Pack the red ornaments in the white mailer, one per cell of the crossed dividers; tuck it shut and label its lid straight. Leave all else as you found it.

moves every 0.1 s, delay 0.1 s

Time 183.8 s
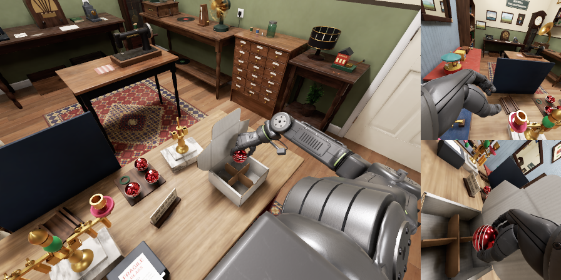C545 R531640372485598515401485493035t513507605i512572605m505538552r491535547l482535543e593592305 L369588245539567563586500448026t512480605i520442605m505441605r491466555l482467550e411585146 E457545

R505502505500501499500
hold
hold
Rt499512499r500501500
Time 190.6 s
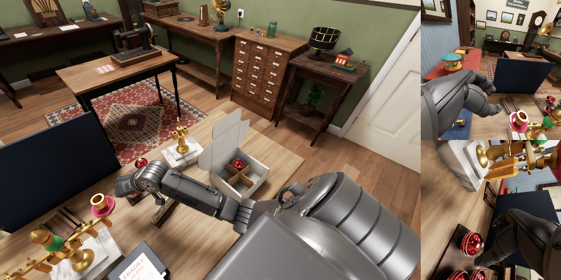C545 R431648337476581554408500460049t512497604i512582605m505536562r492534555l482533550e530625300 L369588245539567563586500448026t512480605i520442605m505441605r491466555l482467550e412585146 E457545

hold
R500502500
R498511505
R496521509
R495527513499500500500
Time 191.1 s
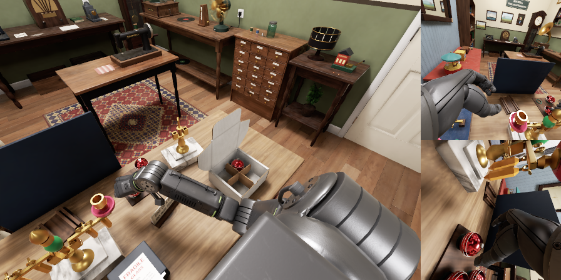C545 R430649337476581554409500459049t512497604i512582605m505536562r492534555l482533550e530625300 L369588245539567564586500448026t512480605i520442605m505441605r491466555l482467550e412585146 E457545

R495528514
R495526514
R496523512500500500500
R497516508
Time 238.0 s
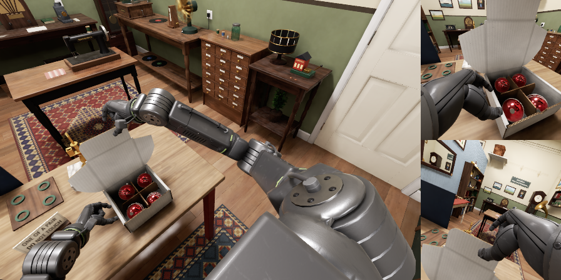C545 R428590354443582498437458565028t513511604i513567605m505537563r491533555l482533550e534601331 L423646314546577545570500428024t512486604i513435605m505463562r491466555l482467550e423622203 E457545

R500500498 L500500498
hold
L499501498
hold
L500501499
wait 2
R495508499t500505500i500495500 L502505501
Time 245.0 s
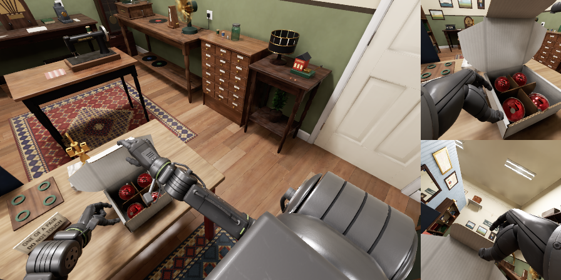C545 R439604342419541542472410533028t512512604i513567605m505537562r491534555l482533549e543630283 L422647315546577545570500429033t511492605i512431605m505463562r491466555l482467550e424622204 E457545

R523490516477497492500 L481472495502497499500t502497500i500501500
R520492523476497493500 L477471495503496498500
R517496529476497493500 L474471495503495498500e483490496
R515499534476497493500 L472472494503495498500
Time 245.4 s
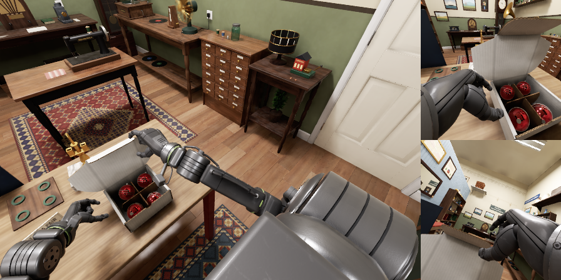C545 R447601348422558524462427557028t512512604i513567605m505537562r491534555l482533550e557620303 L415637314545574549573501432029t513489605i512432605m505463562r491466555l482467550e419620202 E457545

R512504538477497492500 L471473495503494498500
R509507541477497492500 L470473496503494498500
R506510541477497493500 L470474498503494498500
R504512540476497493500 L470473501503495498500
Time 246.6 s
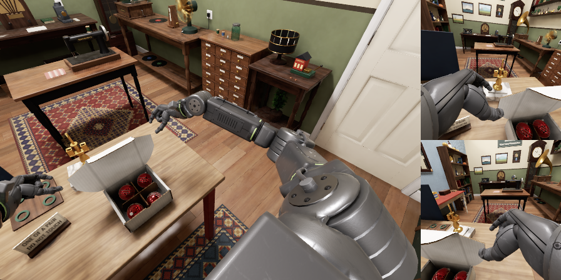C545 R450612380439570462444496583028t512512604i513567605m505537562r491534555l482533550e551593334 L391613322542570558581500441029t513489605i512433605m505463562r491466555l482467550e408609212 E457545

hold
hold
hold
hold
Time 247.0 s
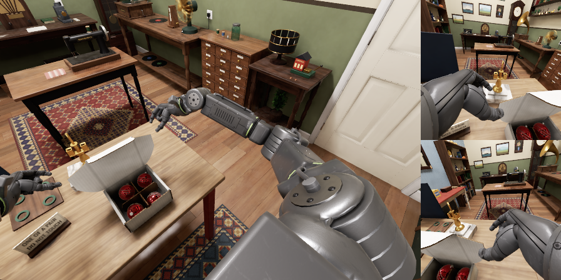C545 R450612381441569459443500582028t512512604i513567605m505537562r491534555l482533550e550592335 L391612323542570558581500441029t513489605i512433605m505463562r491466555l482467550e408608214 E457545

R494510496t500503500i500497500 L504510506t500498500i500503500
R488519493500501500500t500505500i500495500 L507518513501499500500t500496500i500505500
R484524490 L510524518t500496500i500505500
R483524489t500504500i500495500 L511524519t500496500i500505500
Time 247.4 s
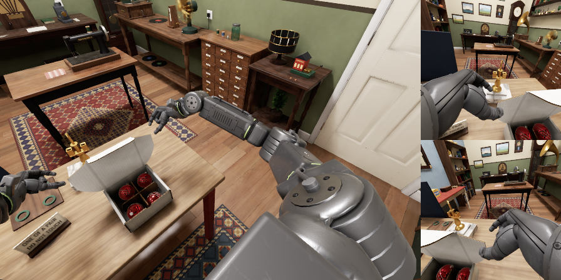C545 R448615380441569459444500583023t512515604i513564605m505537562r491534555l482533550e548594334 L392615325542570558581500441025t513487605i512436605m505463562r491466555l482467550e409609215 E457545

R484521489t500504500i500495500 L512522517t500496500i500505500
R486518490 L511519514500500500500t500496500i500505500
R490512492t500503500i500496500 L508513509t500495500i500505500
R495507495t500504500i500495500 Lt500495500i500505500
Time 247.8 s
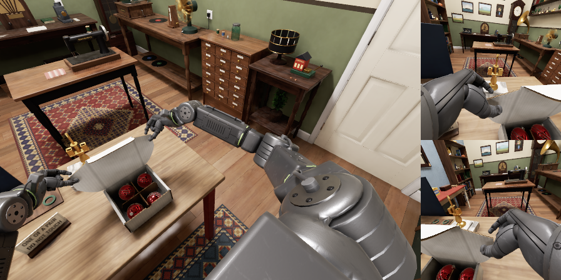C545 R442622376440569460444500583016t512519604i513559605m505537562r491534555l482533550e544598332 L396622331542569559581500442017t513482605i513442605m505463562r491466555l482467550e413611220 E457545

Lt500495500i500505500
Rt500504500i500495500 Lt499495500i500505500
Rt500504500i500495500 Lt500495500i501505500
Rt500504500i500495500 Lt500495500i501506500
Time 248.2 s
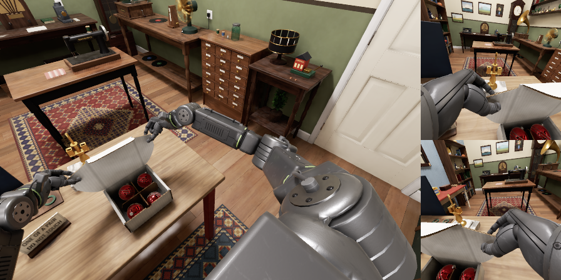C545 R442623376440569460444500583009t512523604i513553605m505537562r491534555l482533550e544598332 L396623332542569558581500442008t513476605i513448606m505463562r491466555l482467550e414611220 E457545

Rt500504500i500495500 Lt500495500i501506500
Rt500504500i501495500 Lt500495500i500506500
Rt500504500i501495500 Lt500494500i501506500
Rt500504500i501495500 Lt500494500
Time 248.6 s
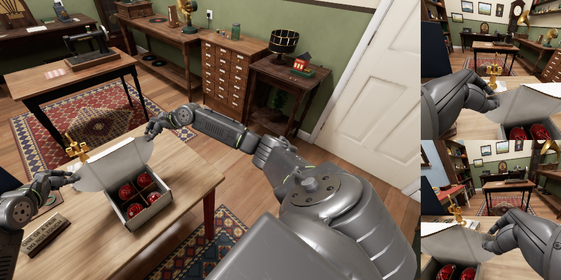C545 R442623376440569460444500583001t513528604i514547606m505537562r491534555l482533550e544598332 L396623332542569558581500442000t513470605i514455606m505463562r491466555l482467550e414611220 E457545

Rt500504500i500495500 Lt500494499i501503499
Rt500504500 Lt500494498i500506498
Rt500504500i500497499 Lt501486494i502515493m500500498r500500498l500500499
Rt500504499i501494498 Lt502479490i504523488m500500497l500500498
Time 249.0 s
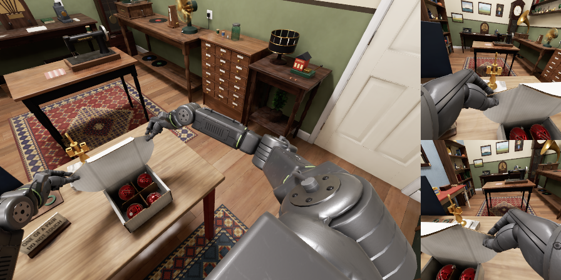C545 R442623376440569460444500583000t513531605i514543606m505537562r491534555l482533550e544598332 L396623332542569558581500442000t513467605i514456606m505463562r491466555l482467550e414611220 E457545

Rt501514494i502486494m500500498r500500498l500500499 Lt503477489i504524487r500500498
Rt503523490i504480490m500500497l500500498 Lm500500497r500500498l501500498
Rt503526488i502479489r500500497 Lr500500498l501499498
Rm500500497l501500498 Lm500500497r500500498
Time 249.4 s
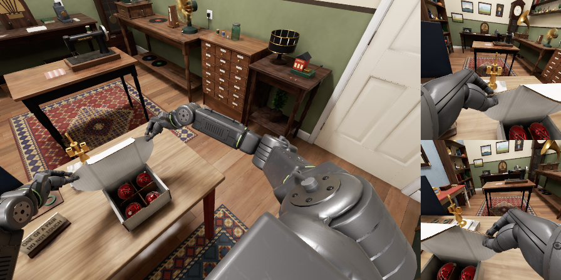C545 R442623376440569460444500583000t513531605i517540605m505537560r491534554l482533548e544598332 L396623332542569559581500442000t512467604i515457605m505463559r491466552l482467547e414611220 E457545

Rt504524489r500500498l501500498 L501501498i504523488r500500498l500500498
R503500496500505501500m500500497r500500498 L503501496501495499500
R506501492500511502500 L507501492502489499500t504478490m500500498r500500498l500500498
R509501488499517503500m500500497r500500498l500500498 L511501490503483499500
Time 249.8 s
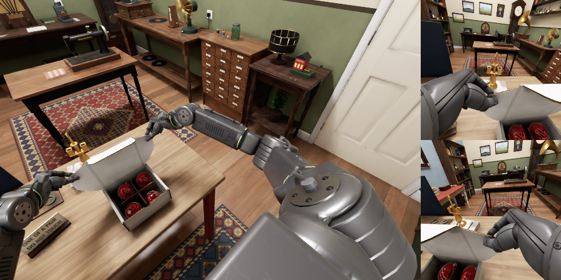C545 R443623375438569462448500585000t512532604i515541605m505537556r492534551l483533546e546598331 L397623331540569561584500445000t512467604i514457605m505463556r492466550l482467545e416613220 E457545

R510501485499521504500 L513501488503479499500m500500498r500499498l500499498e523518494
R509501484499523504500 L514501489504477498500e522516496
R507501483499524504500t506523489m500501498r500501498l500501498 L515502491504476498500m500499498r500499498e520513498
R506501481499524504500 L517502492504476499500e521511501
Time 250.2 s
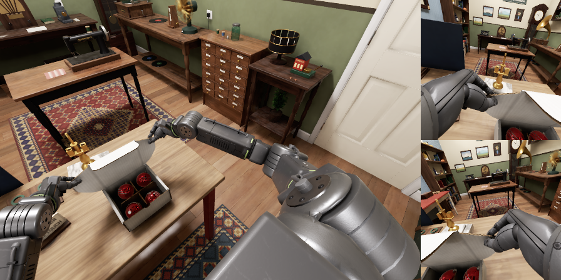C545 R445623372430567475467500594000t510532604i515541605m505537554r492534550l482533545e551602328 L400623329527566570593500464000t510466604i514457605m505463554r492465548l482466543e421617218 E457545

R504502479500524505500 L520501494505476499500e522510505
R502502476500524505500t509521490i504478488r500501499l500501499 L524502496505476500500t508480490r500499499l500499500e523508509
R499503473500524505500 L527502499505476500500e528508514
R495502470500522505500 L530502503505478500500t512483492
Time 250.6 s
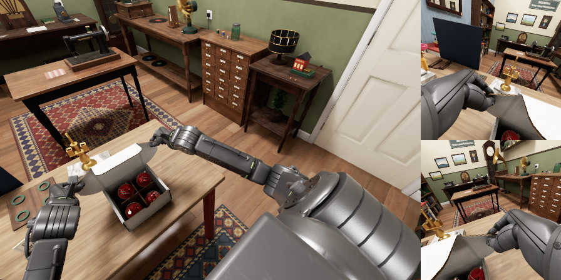C545 R447623366422563498497499600000t507538601i514544606m505538553r492535548l482535543e550615315 L405623326504563578600501494000t507461601i514455606m505462553r492464547l481465543e430622218 E457545

R489503467501519504500t508516493i505475487r500501499e473529462 L533502509504481500500t508484493
R486504467501515504500e474523467 L534503512504486500500
R485505469501510503500 L531504512503491501500e522499520
R488505476501505502500t504519491 L523505509503495501500t503479490e511498513
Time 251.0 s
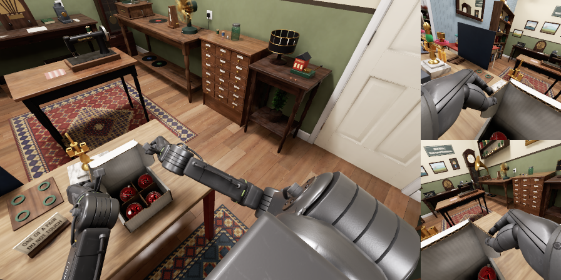C545 R444624358420559514516498599000t512534603i513547606m505538553r492536547l482535543e543623304 L414624329489559580599501513000t512465604i513452607m505462553r492464547l481465543e440623225 E457545

hold
Rt499520491 Lt499480490i506531485
L505503504t497481491
Rt497519490i506469485
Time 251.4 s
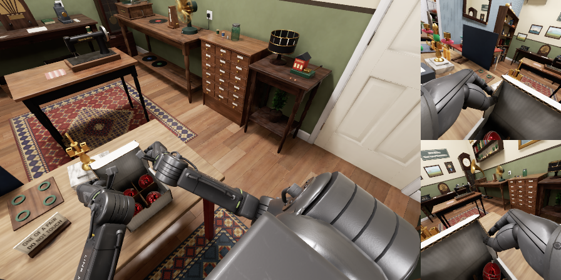C545 R443624356421558518520497598000t514535603i513549607m505538553r492536547l482535543e542625301 L417624330485558580599502517000t514463603i513449607m505462553r492464547l481465543e441623227 E457545

hold
Lt496481490
R498507492500497502500t496519491 L507506500501503500500
R504512487502497503500 L512512494502502502500
R510519481503497504500 L518519487504502503500t495482490i506533484
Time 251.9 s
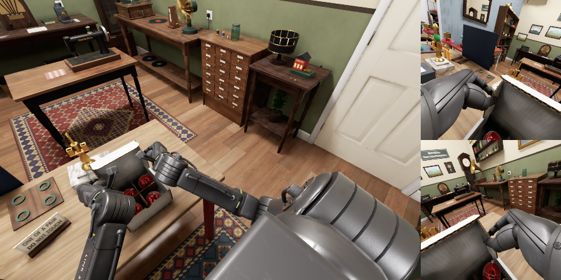C545 R444624355420558518520497598000t514534603i513549607m505538553r492536547l482535543e542625301 L417624330485558580599502517000t514464603i513449607m505462553r492464547l481465543e441623227 E457545

R514526478505497505500t495520490 L521525483505502504500
R516532478505497506500 L521531482506503505500
R516536479505497506500 L520536482507503506500t496480490e506510471
R515539482505498506500 L517539483506503506500e504508473
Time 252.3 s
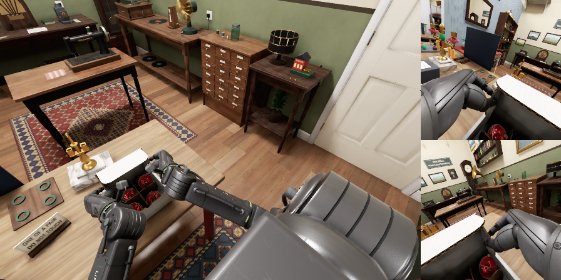C545 R449631350417551521519492598000t511534603i513549607m505538553r492536547l482535543e551627290 L422631324481552584598507517000t511466603i513450607m505462553r492464547l481465543e445628217 E457545

R514541485506498506500 L514541484506503505500e502506476
R512538489505497505500 L510538486505503505500t496479490i505531485
R511533493504496503500t497521490 L506533488504504504500
R507524496503496502500 L502524491
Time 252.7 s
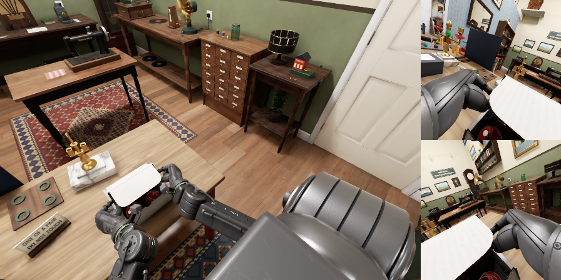C545 R455642346413544523519486597000t509532604i513547607m505538553r492536547l482535543e555629277 L426642318479544587598513517000t509467604i514452607m505462553r492464547l481465543e446629210 E457545

R504516498 Lt498477489i504527487
Rt498524489i504474487
hold
R501504499
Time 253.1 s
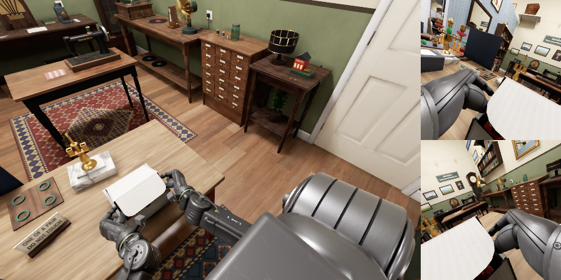C545 R456646345412541523518485597000t509530604i514545606m505538553r492536547l482535543e554629274 L427646317479542588598515516000t508470604i514454606m505462553r492464547l481465543e446629209 E457545

Ri504475488 Lt498474488i504524488
Rt498518493i502482493 Lt498481493i502517493
R502504500t499505498i501495498 L499504497t499494498i501505498
R502504501t500499500i501501500 L498503496t500501500i500499500
Rt500499500i500502501 L498503497t499501500i499499500
R500503499t499500499i500504500 L499502498t499501499i499498500
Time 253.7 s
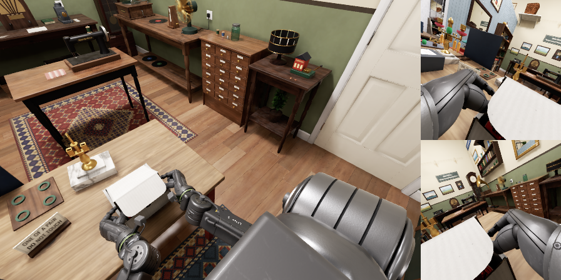C545 R456646346412542522518485597002t510526605i515544606m505538553r492536547l482535543e555629275 L427646316480542588598514516003t510473605i515453606m505462553r492464547l481465543e446629208 E457545

R499502498t498500499i499504500 L500502500t498500499i499497500
R498501497t499496499i499509499m500499502r500500501l500500501e502499506 L501502501t499504499i498492499m500501502r500500501l500500501
R498501497t501492500i499510500m500499505r500499503l500499503e502499505 L502501501t501507499i499491499m500501504r500501503l501502502
R498501497t502494500i499508500m500499506l501497504 L503501501t503507499i499493499m500501506r500502506l501503503
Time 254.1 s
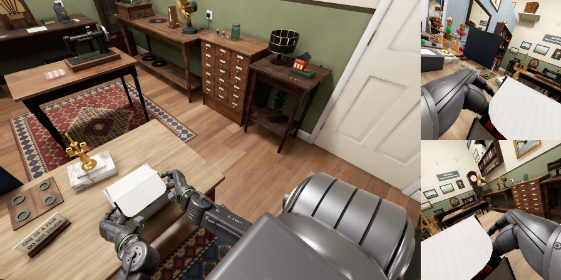C545 R456647345412542522517485597008t510524604i514551606m505537554r492536548l482535543e555629276 L427646317480543588598514515008t509476604i514449606m505462554r492464547l481465543e446629208 E457545

Rt502498500i499503500m500500503r500499505l500499503 Lt503502500m500500503r500501504l500501503
Rt502503500m500500505 Lt502498500m500500502l500500503
Rm500499503l500500501 Lm500500502r500500502l500500502
Rr500500502l500500501
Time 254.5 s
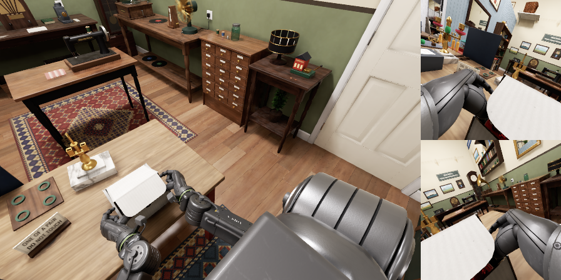C545 R456647345412542522517485597013t512521604i513556606m506536560r492534553l482534547e555629276 L427646317481543588598514515013t512479604i513443605m505463558r492465552l482467547e446629208 E457545

Rm500500502l500500501 Lm500500502l500500501
Rt500499500r500500502l500500501 Lm500500502r500500502l500500501
R506499493t500494500i500506500r500499502l501499503 L505500494l501500501
R516497486t500490500i499510500 L512498486m500500502l501500501
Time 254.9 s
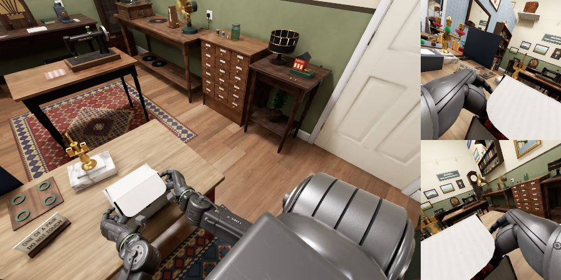C545 R456647344412542522517485597013t512521604i513557606m506536563r492534555l482533548e556629275 L428646317481543588598514515012t512478604i513443605m505463561r492466555l482467549e446629208 E457545

R530493490500500499500l500500501 L509495474l501500501
R542489503501500499500i500505500 L498492463l500500501e491501466
R542485513505498496500 L486490463498503500500
R533484513510496492500l500500501 L481492471494507500500
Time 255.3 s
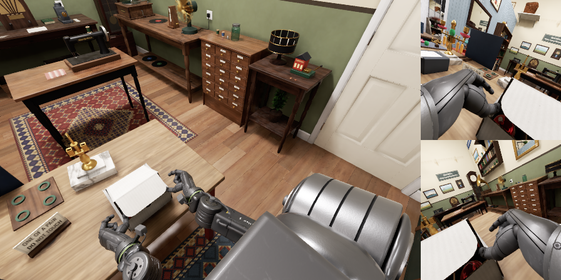C545 R467643344413543522516484597025t512513604i513566606m506536563r492533556l482533549e566625275 L428644307481543588598514514012t512478604i513443605m505463562r492466555l482467550e444630199 E457545

R521482506515494488500e531482521 L482494482491512499500
R513480499517494486500 L486495491488514499500
R506478493518494485500 L488495497487516499500
R500477489518494486500 L490496501487516499500
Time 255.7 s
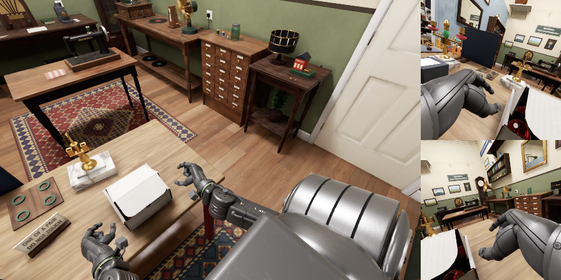C545 R473637345418552524506465594026t512513604i513566606m506536563r492533556l482533550e575620281 L423642303494554584599514498012t512478604i513443605m505463562r492466555l482467550e435627192 E457545

R493477485518494486500 L489496504487517499500
R488478482519494486500 L489496506488517498500e461482504
R483479480519494486500 L488497509488518498500e459479508
R478481478519494486500 L488497511488518498500
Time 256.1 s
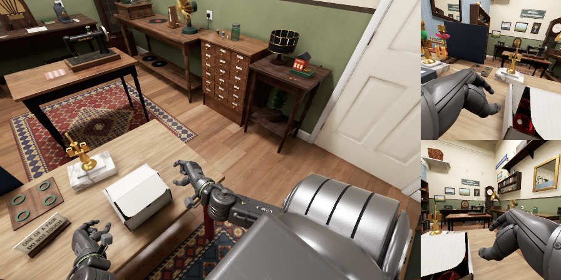C545 R471631341424558530495449586026t512513604i513566606m506536563r492533556l482533550e577618284 L421641304508564576597511480012t512478604i513443605m505463562r492466555l482467550e426624192 E457545

R474485476518494486500e486503518 L487498514489518498500
R471488475518494485500 L486499517490519498500
R468493472517494485500 L486501522491519498500
R465497471517495485500 L485503525492520499500
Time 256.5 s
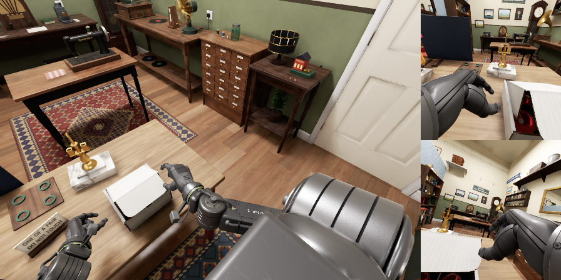C545 R462626333434564539478433571026t512513604i513566606m506536563r492533556l482533550e571620289 L417642310526573563590505457012t512478604i513443605m505463562r492466555l482467550e412615198 E457545

R462502468517495484500 L485506530494520499500
R459506466517495484500e459517499 L485509534496521499500
R460509466516495484500e459515497 L487512536498520499500
R463511468514496486500e461513495 L490513536499517499500
